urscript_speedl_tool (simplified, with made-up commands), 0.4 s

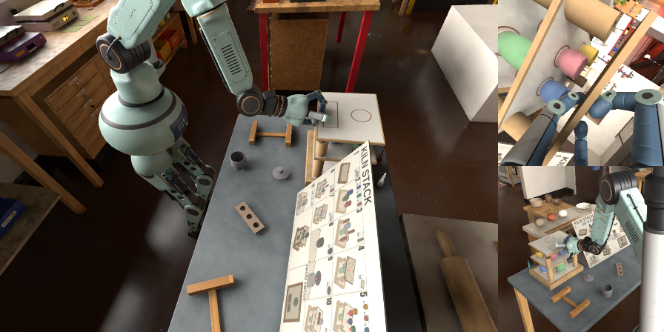R 201 506 603, 94 34 2, 34 -94 0, 10, tips 0 0 147, 17 9 109, -17 9 109. Base. Camera 705, -7 76 65, 100 9 0

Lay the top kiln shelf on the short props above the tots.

speedl(in_tool([-0.001, -0.018, 0.007, 0.00, 0.00, 0.00]), a=5)
rq_move(220)
set_thumb([0.000, 0.000, 0.000])
set_index([0.000, 0.000, 0.000])
set_middle([0.000, 0.000, 0.000])
set_base([0.000, 0.000, 0.000])
